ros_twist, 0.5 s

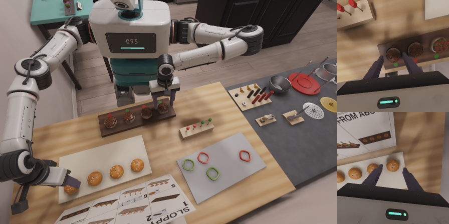R 650 -250 65, 0 0 -100, -10 -99 0, 74. L 299 132 64, 0 0 -100, 20 -98 0, 70. Base. Camera 774 89 736, -54 8 -84, 7 100 5

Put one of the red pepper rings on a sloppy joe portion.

right_twist: {linear: {x: 0.000, y: 0.000, z: 0.000}, angular: {x: 0.00, y: 0.00, z: 0.00}}
right_gripper: {position: 0.074}
left_twist: {linear: {x: 0.112, y: 0.154, z: 0.082}, angular: {x: 0.00, y: 0.00, z: 0.44}}
left_gripper: {position: 0.067}
cmd_vel: {linear: {x: 0.000, y: 0.000}, angular: {z: 0.000}}
